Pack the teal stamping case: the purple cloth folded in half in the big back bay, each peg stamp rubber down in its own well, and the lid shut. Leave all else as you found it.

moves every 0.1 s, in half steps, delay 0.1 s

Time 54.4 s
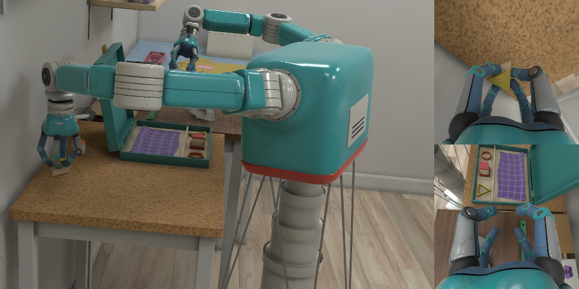C519 R479615743490570429423540550046t500470623i529500623m500530623r470500623e556581782 L419639593500600500600500505022t500515621i521500623m500479623r486500621e469577540

L545454556500488500500i478497488m503522488r510497495
L566474583498484499500i479496488m503522488r510496495
L576490600498480499500t501494497i478496488m503522488r510496495
L580496608500480500500t501494497i478496488m503522488r510496495
L581498606502480501500t501494497i477496487m504523488r510496495
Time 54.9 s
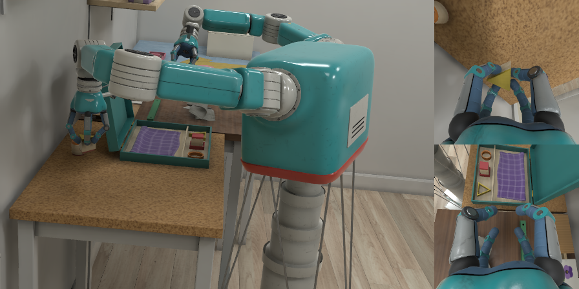C519 R479615743490570429423540550046t500470623i529500623m500530623r470500623e556581782 L435635614500600499598500519022t500515621i521500623m500479623r485500621e464575548

L581498606500478500500t501494497i477496487m504523488r510496495
L582498608500478500500t501494497i477496487m504523487r510496495e464500585
L580498608500478500500t501494497i477496487m504523487r510495495
L582498606500478500500t501495497i477496487m504523487r510495495
L581498606502480501500t501495497i477495487m504523487r509495495
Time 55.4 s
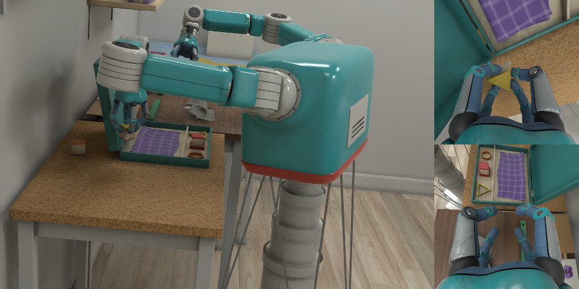C519 R479615743490570429423540550046t500470623i529500623m500530623r470500623e556581782 L457635643500600499592501538022t500515621i521500623m500479623r485500621e455576572

L581498606502480501500i477495487m504524487r510495496
L582498606500478500500t501493497i474495484m504526485r511495495
L582498606500478500500t501492497i472495482m504528483r512495494
L582498606502480501500t501492497i473495484m505527484r512495494e519498624
L581498606502480501500t501493497i475495485m505526485r512494494e531492621
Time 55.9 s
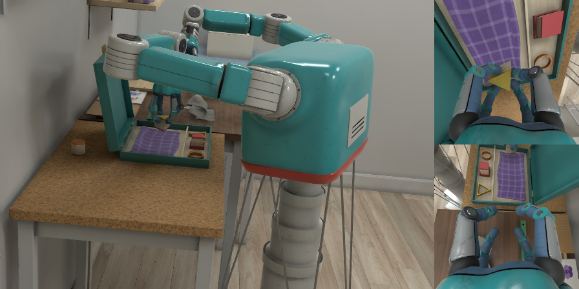C519 R479615743490570429423540550046t500470623i529500623m500530623r470500623e557580782 L479635673500600499584501555022t500515621i520500622m500479622r485500621e455577605

L581498606502478501500t501494497i476495486m505525486r510494495e541498620
L581498606500480500500t501495498i477495487m505524487r509494496e551500614
L575506596500482500500t501496498i478494487m505523487r507494496e556504603
L561520577502484501500t501497498i478494488m505522488r506494497e549516578
L540536549502490501500t501497498i479494488m505522488r505494497
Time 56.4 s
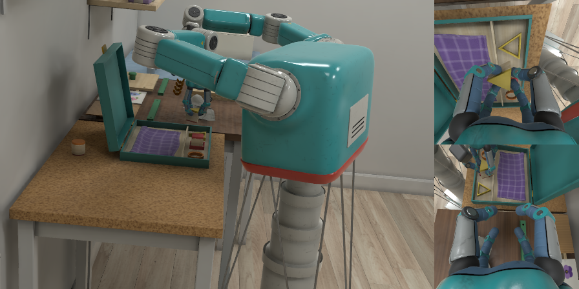C519 R479615743490570429423540550046t500470623i529500623m500530623r470500623e556581782 L499638699500600499572501569023t500516621i520500622m500479622r485500621e468578634

L517544519t501497498i479494488m505522488r505494497
L505534504t501495498i475494485m505525485r508494496
L501514498t501493497i471494481m505529481r510494495
Lt501492496i469495479m505531479r512494494
Lt501492496i472494483m506527483r512494494
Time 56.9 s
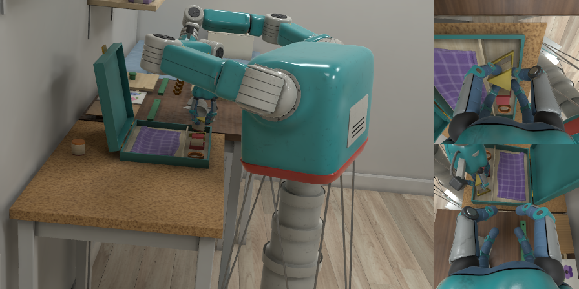C519 R479615743490570429423540550046t500470623i529500623m500530623r470500623e556581782 L501645702500600499571501570022t500516621i520500622m500480622r485500621e470582637

Lt501493496i473494483m506527483r512493494
L502500501500498500500t501493497i473494483m506527483r512493495
L504504501500496500500t501493497i473494483m506527483r512493495
L504508501500494500500t501493497i472494483m506528483r512493495
L504508499499494502500t501493497i472494483m506528483r511493495
L504508499t501494497i473494483m506527483r510493495
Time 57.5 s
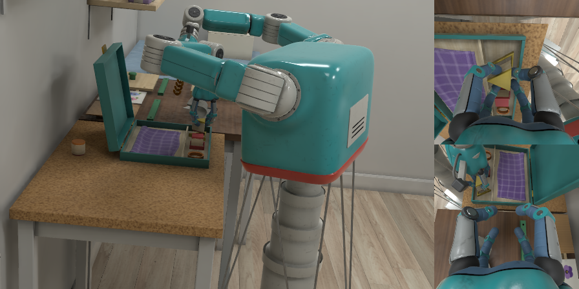C519 R479615743490570429423540550046t500470623i529500623m500530623r470500623e556581782 L501647702500600499569501572022t500516621i520500622m500479622r485500621e471583638

L504508501t501494497i474493484m506526484r509493495
L502508501t501495498i475493485m506526485r508493496
L501508498t501495498i475493485m506525485r508493496
L501508498t501495498i475493485m506525485r508493496
L502506499t501495497i475493485m506525485r508493496
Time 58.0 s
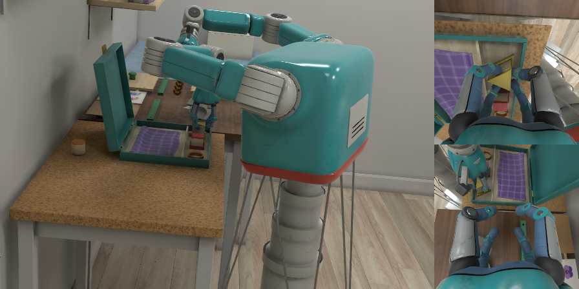C519 R479615743490570429423540550046t500470623i529500623m500530623r470500623e556581782 L501650702499600499568501573023t500516621i520500622m500479622r485500621e471585638

L502508499t501495498i476494486m506525486r508493497
L501510498t501495498i476494486m506524486r508493497
L500508500t501494498i475494485m506525485r509493496
L500508500t501495498i475493485m506525485r509493496
L501496498t501495498i475493486m506525486r508493496
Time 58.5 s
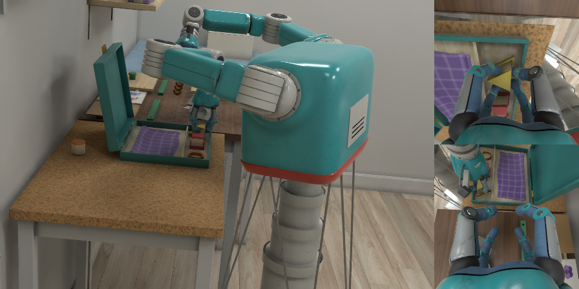C519 R479615743490570429423540550046t500470623i529500623m500530623r470500623e556581782 L501651702499600499569501573023t500516621i520500622m500479622r485500621e471586638

Lt501495498i476493486m506525486r508493496
Lt501495497i475493485m506525485r508493496
Lt501494497i475493485m506525485r508493496
Lt501494497i475493485m506525485r508493496
Lt501494498i475493486m506525486r508493496
Lt501496499i483498492m502517492r506497498
Lt500499500i496499499m501504499r501499500
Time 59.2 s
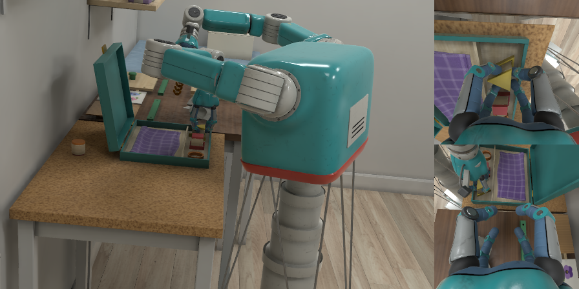C519 R479615743490570429423540550046t500470623i529500623m500530623r470500623e556581782 L501651702499600499569501573024t500516622i521500622m500479622r484500621e471586638

Lt500501500i501500500m500499500r499500500
L500498500t500503500i502500500m500498500r497500500
Lt500504500i503500500m500497500r496500500
Lt500507500i505500500m500495500r493500500
Lt500508500i506500500m500494500r491500501
Lt500507501i503500500m500497500
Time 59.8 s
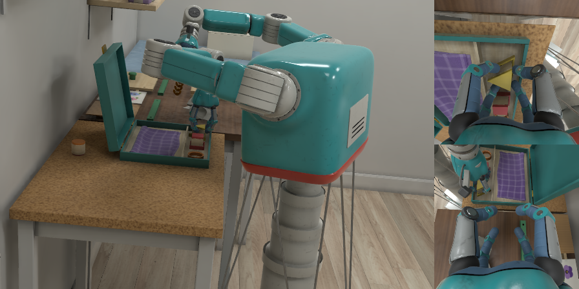C519 R479615743490570429423540550046t500470623i529500623m500530623r470500623e556581782 L501651702499600499568501573036t500523622i526500623m500474623r478500622e471586638

Lr495500501
Lr497500501
hold
hold
L502474499t500507500i507500500m500494500r493500500
L502450499
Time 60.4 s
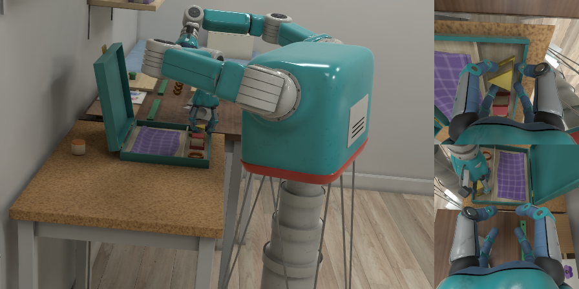C519 R479615743490570429423540550046t500470623i529500623m500530623r470500623e556581782 L501648702499600499568501573046t500530623i530500623m500470623r470500623e471585638

L497438495
L492440485
L473448461506500500500
L456460436513500499500
L435472411515500500500
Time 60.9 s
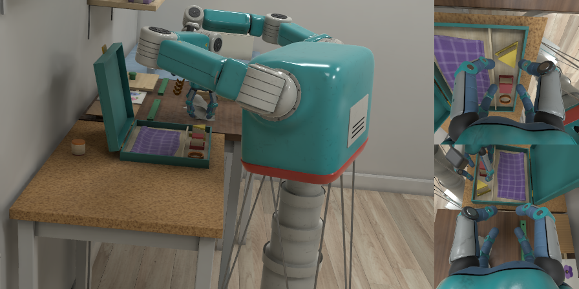C519 R479615743490570429423540550046t500470623i529500623m500530623r470500623e556581782 L494635692499600505569497573054t500534623i534500623m500466623r466500623e464577627

L425476396516500500500
L422480391518500501500
L423480389518502501500
L421480389517502499500
L423480389517500499500
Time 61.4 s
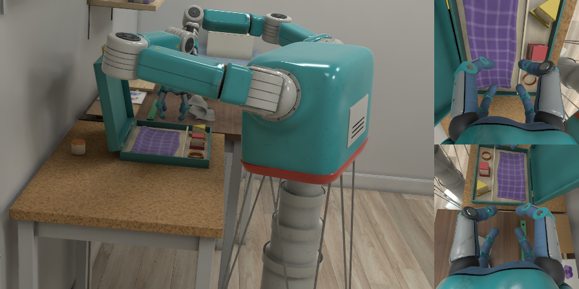C519 R479615743490570429423540550046t500470623i529500623m500530623r470500623e556581782 L475630666500598521569485571054t500534623i534500623m500466623r466500623e453577586

L421480389518500501500
L421478389518500501500e545490340
L421478389516500500500e559486355
L421478391516502500500e569484374
L414478399519502499500
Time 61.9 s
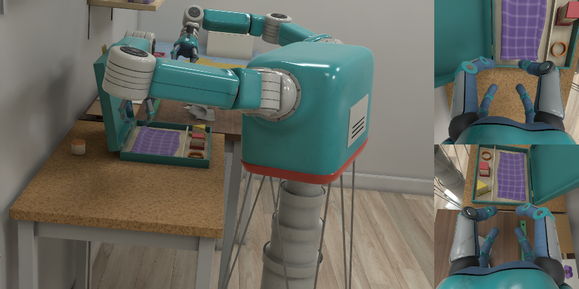C519 R479615743490570429423540550046t500470623i529500623m500530623r470500623e556581782 L453625636499593537570474567054t500534623i534500623m500466623r466500623e466575545

L404474413521500500500
L390466440520500502500
L381462471520502502500
L389466504518502501500
L408472532515502500500
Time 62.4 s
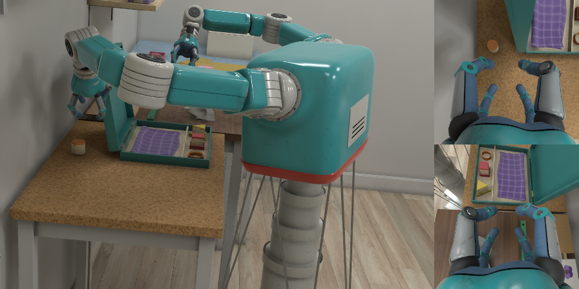C519 R479615743490570429423540550046t500470623i529500623m500530623r470500623e556581782 L424617624500584554570461560054t500534623i534500623m500466623r466500623e470576539

L442478559508500500500
L478488577
L502494575
L514496560e484494535
L526498534
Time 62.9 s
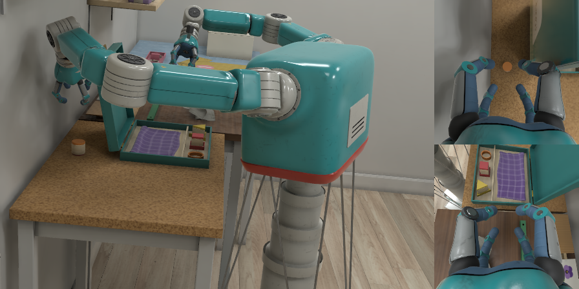C519 R479616743490570429423540550046t500470623i529500623m500530623r470500623e557581782 L418615643500582557570459559054t500534623i534500623m500466623r466500623e460579554

L533496515
L537496502
L537498500
L537498500
L537498500
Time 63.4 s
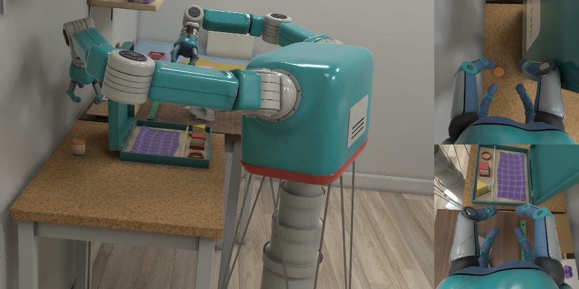C519 R479615743490570429423540550046t500470623i529500623m500530623r470500623e556581782 L426615644500582557570459559054t500534623i534500623m500466623r466500623e462577551

L538496498
L538496498
L534496499
L527498499
L521498500
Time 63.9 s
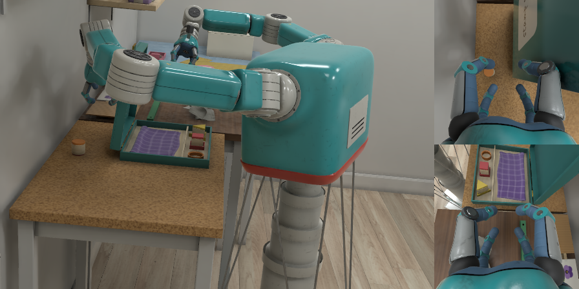C519 R479615743490570429423540550046t500470623i529500623m500530623r470500623e556581782 L435615644500582557570459559054t500534623i534500623m500466623r466500623e464576547

L516496500
hold
L504496499
hold
hold
L480508498
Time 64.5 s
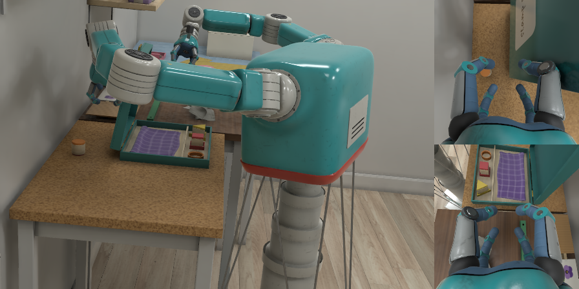C519 R479615743490570429423540550046t500470623i529500623m500530623r470500623e556581782 L436615644500582557570459559054t500534623i534500623m500466623r466500623e465576547

L459518499
L454524502494500500500
L461528506484498500500
L464534511465496499500
L465540513451494499500
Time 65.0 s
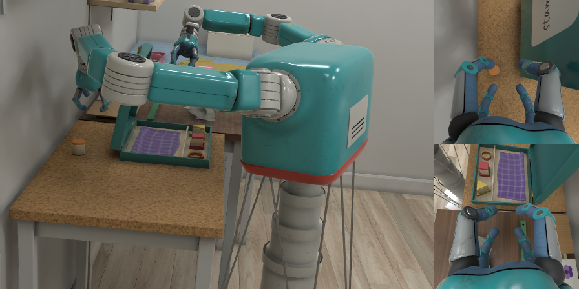C519 R479615743490570429423540550046t500470623i529500623m500530623r470500623e556581782 L426623645500589546569467565054t500534623i534500623m500466623r466500623e459579556

L464548517442492498500
L467550516442492498500
L473552513452494499500
L481552509467496499500
L491552504484496500500
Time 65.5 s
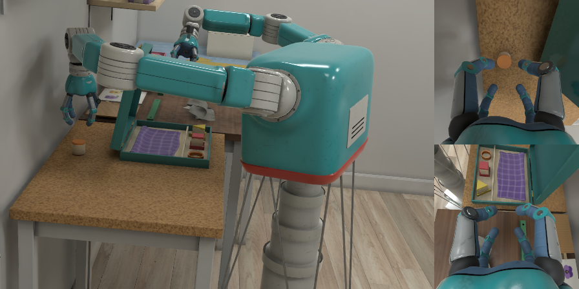C519 R479615743490570429423540550046t500470623i529500623m500530623r470500623e557581782 L417637648501600502564498577054t500534623i534500623m500466623r466500623e453580583

L498546499
L502528499
hold
hold
hold
L500514500499502502500
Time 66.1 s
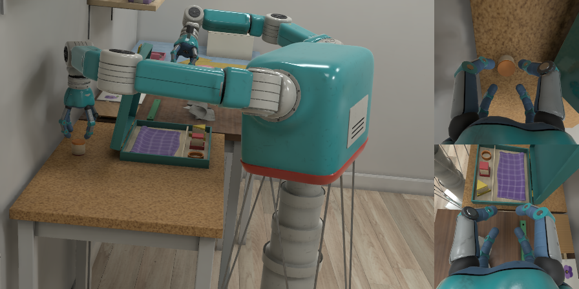C519 R479615743490570429423540550046t500470623i529500623m500530623r470500623e557581782 L417644648501600500564500577054t500534623i534500623m500466623r466500623e452583585

L499530502
L499536502502502501500
L499530502
L502516499
hold
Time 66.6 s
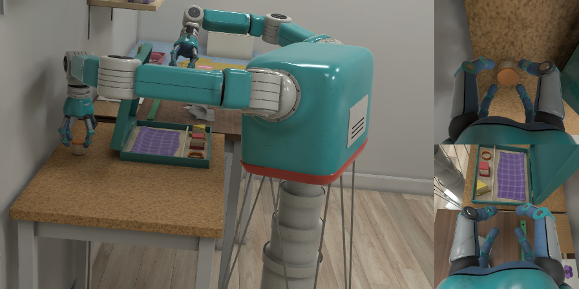C519 R479615743490570429423540550046t500470623i529500623m500530623r470500623e556581782 L417652648500600500565500576054t500534623i534500623m500466623r466500623e452588585

hold
Lt500496500i497500500m500503500r504500500
Lt500488500i489500500m500511500r512500500
Li489500500
Lt500489500i489500500m500511500r511500500
Lt500495500i495500500m500505500r505500500
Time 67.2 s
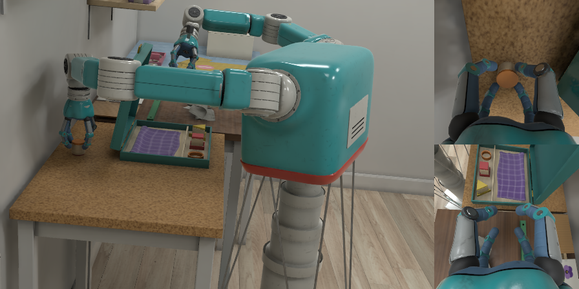C519 R479615743490570429423540550046t500470623i529500623m500530623r470500623e556581782 L417652648500600500565500576035t500524623i526500623m500475623r475500623e452587585

Lt500501500i496500500m500499500r501500500
Lt500494497i492500497m500509496r509500496
Lt500484492i479500489m500523488r523500488
Lt500476486i469500480m500533480r533500479
L502498501i469500481
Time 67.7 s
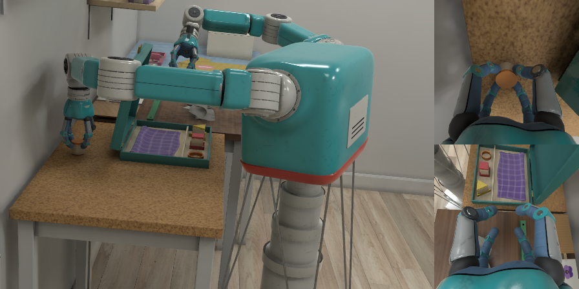C519 R479615743490570429423540550046t500470623i529500623m500530623r470500623e556581782 L417652648500600500565500576030t500521623i522500622m500477622r478500623e452587585

Lt500477487i469500481m500532481r532500480
Lt500476487i468500480m500533480r533500479
Lt500476486i468500479m500534479r534500478
L501492498
L501472498
L502448499e500470500
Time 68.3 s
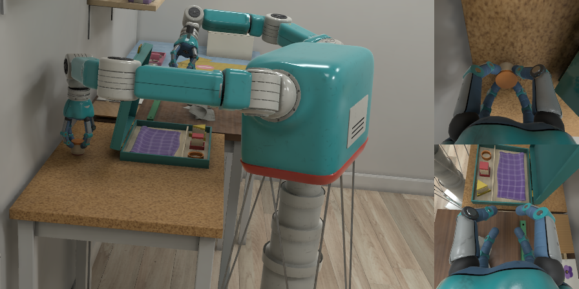C519 R479615743490570429423540550046t500470623i529500623m500530623r470500623e556581782 L417650648500600500565500576029t500521622i522500622m500478622r478500622e452587585

L505430495e501460496
L512426487
L528444458
L545466429
L559484407
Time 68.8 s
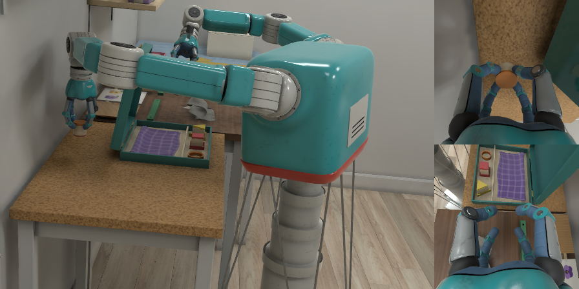C519 R479615743490570429423540550046t500470623i529500623m500530623r470500623e557581782 L422636640500600501565500576029t500521622i522500622m500478622r478500622e454577574

L569492395
L575498394498500499500
L586498401
L602498433
L617498466500500500500e537480448
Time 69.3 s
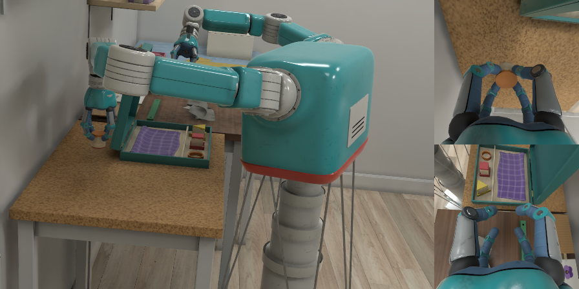C519 R479615743490570429423540550046t500470623i529500623m500530623r470500623e556581782 L441635616499600500564500576029t500521622i522500622m500478622r478500622e466573546

L620500509e511484491
L617498543
L607498569
L597498585
L591498596500500500500
